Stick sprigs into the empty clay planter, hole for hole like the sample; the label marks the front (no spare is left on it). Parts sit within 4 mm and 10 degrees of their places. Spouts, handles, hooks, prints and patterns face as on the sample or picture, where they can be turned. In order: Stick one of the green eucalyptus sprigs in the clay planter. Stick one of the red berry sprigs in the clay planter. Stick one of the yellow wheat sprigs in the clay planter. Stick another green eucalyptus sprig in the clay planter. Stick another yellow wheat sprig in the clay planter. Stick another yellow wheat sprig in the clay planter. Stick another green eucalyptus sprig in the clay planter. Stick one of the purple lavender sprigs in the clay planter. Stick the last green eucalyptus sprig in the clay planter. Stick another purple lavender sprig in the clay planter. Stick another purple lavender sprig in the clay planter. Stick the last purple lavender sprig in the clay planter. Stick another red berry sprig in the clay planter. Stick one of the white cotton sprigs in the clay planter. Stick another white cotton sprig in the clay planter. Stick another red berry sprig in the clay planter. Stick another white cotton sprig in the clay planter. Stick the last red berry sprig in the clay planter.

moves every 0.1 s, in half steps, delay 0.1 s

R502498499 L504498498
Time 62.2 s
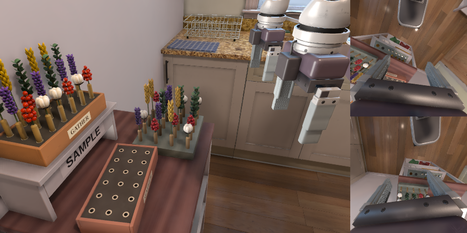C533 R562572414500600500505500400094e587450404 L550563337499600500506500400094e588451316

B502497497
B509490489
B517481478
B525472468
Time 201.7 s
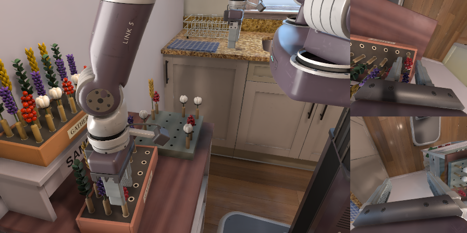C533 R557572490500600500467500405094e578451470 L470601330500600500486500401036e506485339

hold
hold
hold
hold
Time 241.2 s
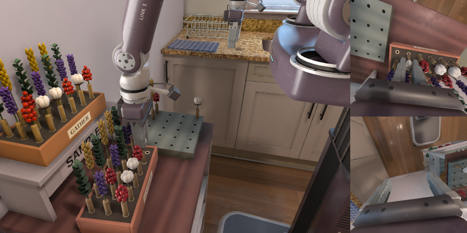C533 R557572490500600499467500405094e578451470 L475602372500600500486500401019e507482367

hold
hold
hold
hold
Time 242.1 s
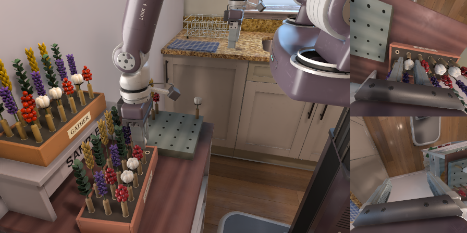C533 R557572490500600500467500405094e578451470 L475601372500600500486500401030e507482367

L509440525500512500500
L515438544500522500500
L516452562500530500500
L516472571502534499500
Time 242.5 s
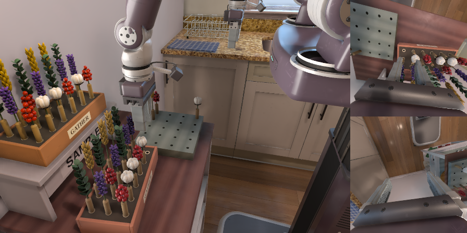C533 R557572490500600500467500405094e578451470 L477589379499600499474499403034e512474370

L515482574502536499500
L514484572502536499500
L512484573502536499500
L511484574502536499500
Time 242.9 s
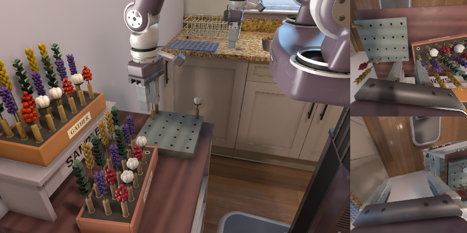C533 R557572491500600500467500405094e578451470 L480585395500600500450500414034e517471379

L509484575500536500500
L506484574500534500500
L505484572502534499500
L503484573502536499500
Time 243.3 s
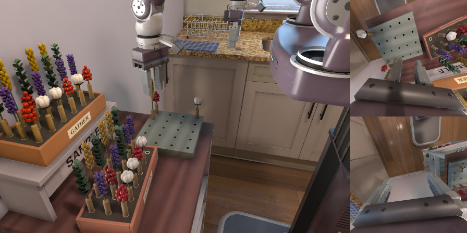C533 R557572491500600500467500405094e578451470 L482582412500600499429499430034e520471387

L501486572502536499500
L499486573502534499500
L498488572503534501500
L497490570503534501500
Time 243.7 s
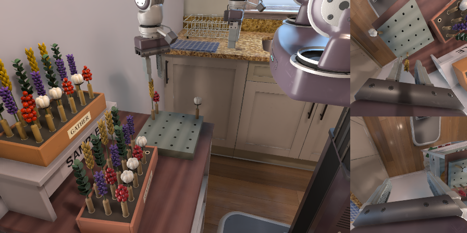C533 R557572491500600500467500405094e578451470 L482579428500600499413500451034e521474396

L496494564502532499500
L496500555500526500500
L496506539501518502500
L498510522503512501500
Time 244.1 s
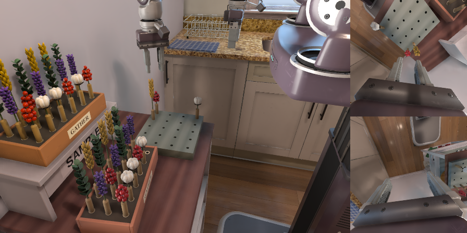C533 R557572491500600499467500405094e578451470 L481579442500600499404500472034e521479403

L499510507
L500508500
L501506497
hold
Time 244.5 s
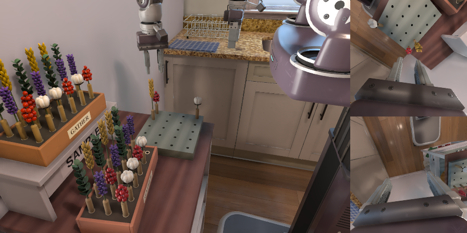C533 R557572491500600499467500405094e578451470 L480581444500600500403500475034e521482405

hold
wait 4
L502498495
hold
hold
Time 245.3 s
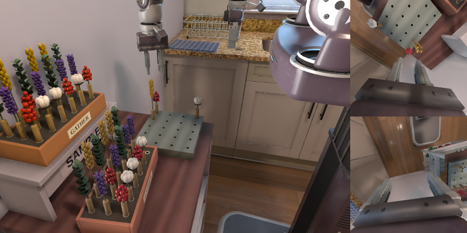C533 R557572491500600499467500405094e578451470 L480581444500600500403500475034e521482405

hold
L503516496
L503534496
L501554497
L501568497
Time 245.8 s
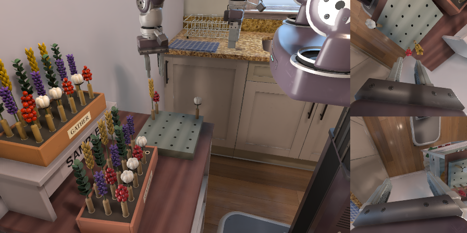C533 R557572491500600499467500405094e578451470 L480585443500600500403500475034e520485406

L501572497
L501564497
L503548496
L503532496
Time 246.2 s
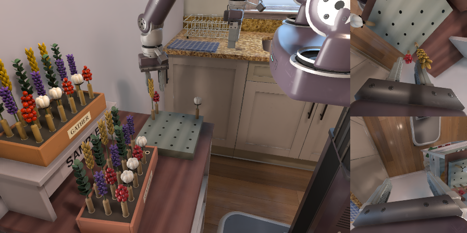C533 R557572491500600499467500405094e578451470 L480600443500600500403500475034e517496408

L501518497
L501506497
hold
hold
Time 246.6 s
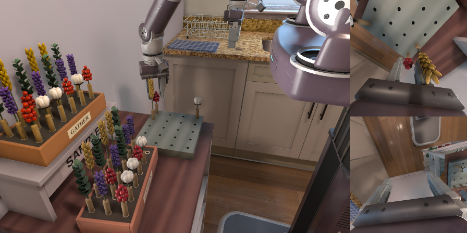C533 R557572491500600499467500405094e578451470 L480605443500600500403500475034e517499409

L501498497500500500482
hold
hold
hold
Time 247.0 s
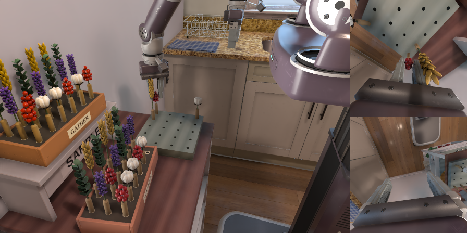C533 R557572491500600499467500405094e578451470 L480605443500600500403500475020e516499409

hold
hold
L501488497
L501474497
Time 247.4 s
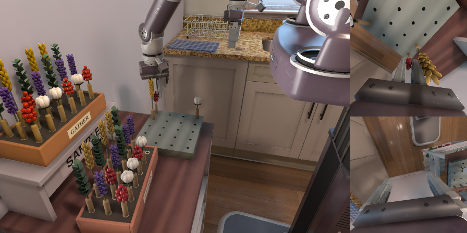C533 R557572491500600499467500405094e578451470 L480605443500600500403500475018e516499409

L501454497
L502438499
L503418496
L506404490500496500500
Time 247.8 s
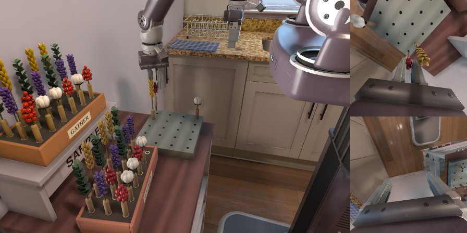C533 R557572491500600499467500405094e578451470 L480594443500600500403500475018e518492407

L509398479500488500500
L515404465499482498500
L520438448499474498500
L523474437497466499500
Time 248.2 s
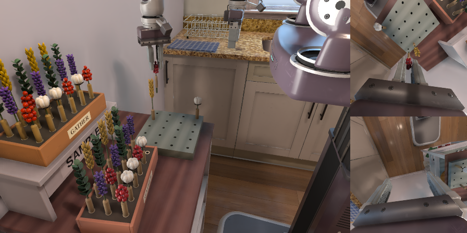C533 R557572491500600499467499405094e578451470 L482574438500600501406500466018e523476401

L523500433497464499500
L519514430500464500500
L515522431500464500500
L510522431499464498500
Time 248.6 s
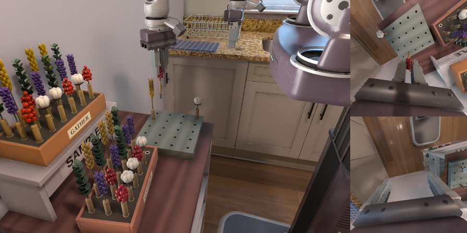C533 R557572491500600499467499405094e578451470 L487575424500600501419500442018e525468394

L503520430499464498500
L500520429498464501500
L497522431498466501500
L493522433500466500500
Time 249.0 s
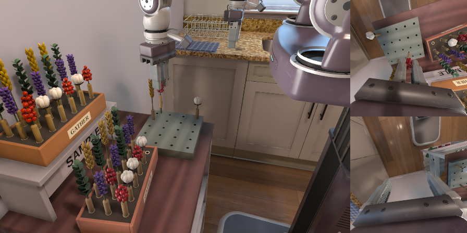C533 R557572491500600499467500405094e578451470 L487580409500600500437500422018e523467387

L488522432500464500500
L483522432498464501500
L478524435498464501500
L478524439498466501500
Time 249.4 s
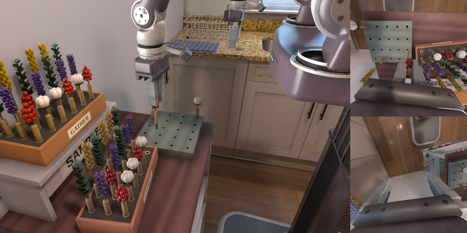C533 R557572490500600499467500405094e578451470 L483585394500600500461500408018e519469380

L477524444498470501500
L477522453498474501500
L484518466500480500500
L489514481500488500500
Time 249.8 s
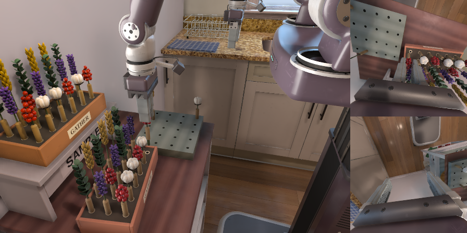C533 R557572490500600499467500405094e578451470 L478591383500600500482500402018e513474374

L497510490498494501500
L500508496
L502506499
hold
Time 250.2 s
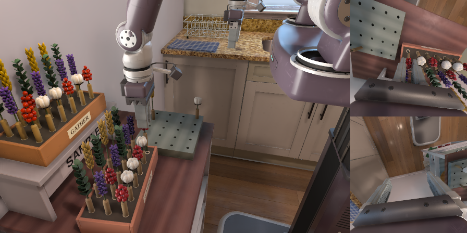C533 R557572490500600499467500405094e578451470 L477593381500600500486500401018e511476372

hold
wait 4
L503500501
hold
hold
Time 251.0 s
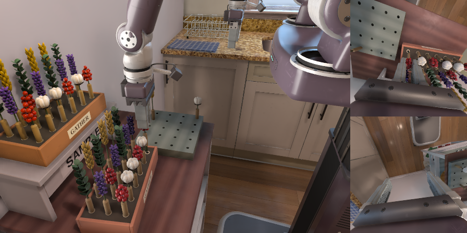C533 R557572490500600499467500405094e578451470 L477594382500600499486500401018e511476373

hold
L504498503
L505500504
hold
L503502501
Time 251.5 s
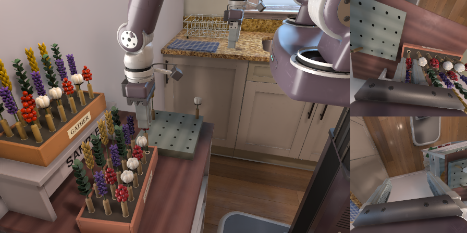C533 R557572490500600499467500405094e578451470 L477594382500600499486500401018e511477373

L503508501
L502514499
L502520499
L502522499
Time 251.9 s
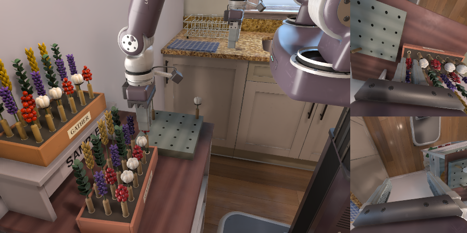C533 R557572490500600499467500405094e578451470 L477596383500600499486500401018e511478374

L502520499
L502516499
L504510498
L504504498
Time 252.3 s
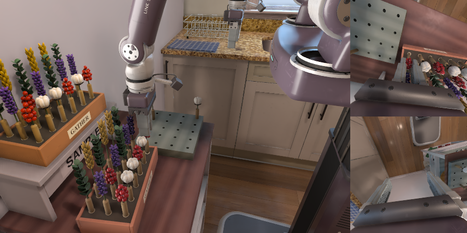C533 R557572490500600499467500405094e578451470 L477601383500600499486500401018e509482374

hold
hold
hold
L499500498500500500512
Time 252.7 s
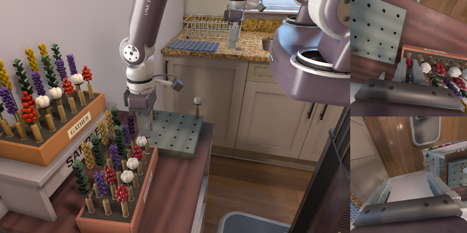C533 R557572490500600499467500405094e578451470 L477601383500600500486500401018e509482374

hold
L502498499
hold
hold
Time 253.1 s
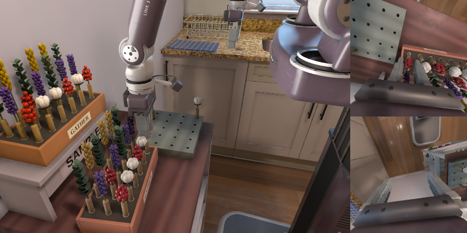C533 R557572490500600499467500405094e578451470 L477601383500600499486500401030e508482374

hold
hold
hold
hold
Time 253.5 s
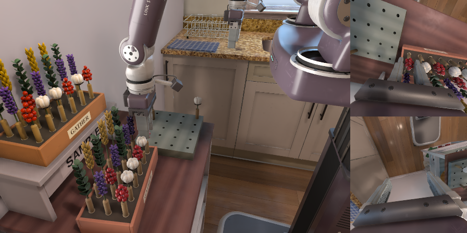C533 R557572490500600499467500405094e578451470 L477601383500600499486499401030e508482374

L502480499
L502456499
L504428498
L508408498
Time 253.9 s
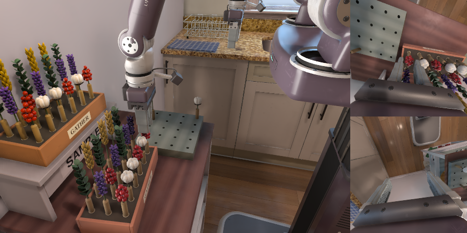C533 R557572490500600499467500405094e578451470 L477595383500600500486500401030e510479374

L526402493
L548408488502500499540
L569424481502500499540
L583442477499500498540
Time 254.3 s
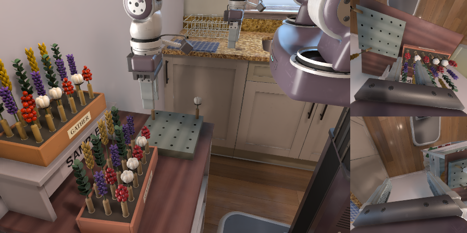C533 R557572490500600499467500405094e578451470 L484575381499600500486500401051e522463370

L583460477499500498528
L575474479
L556484486
L535492490
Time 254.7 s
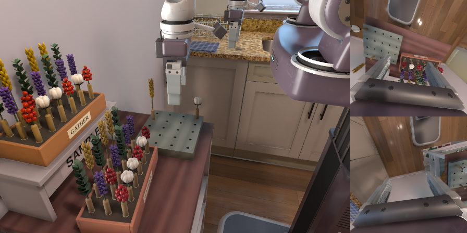C533 R557572490500600499467500405094e578451470 L501567376499600500486500401094e537452367

L518496495
hold
hold
L502500499
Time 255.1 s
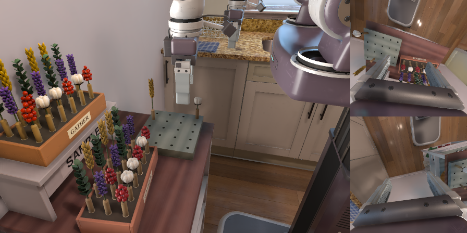C533 R557572490500600499467500405094e578451470 L504566376500600500486500401094e540451366

hold
hold
hold
hold
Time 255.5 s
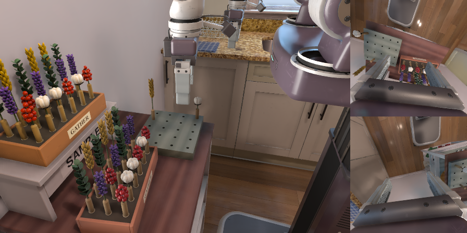C533 R557572490500600499467500405094e578451470 L504567376500600500486500401094e540451366

hold
hold
hold
hold
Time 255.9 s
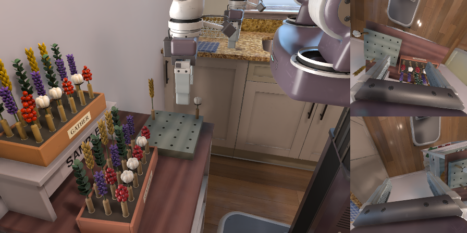C533 R557572490500600499467500405094e578451470 L504567376500600500486500401094e540451366

done
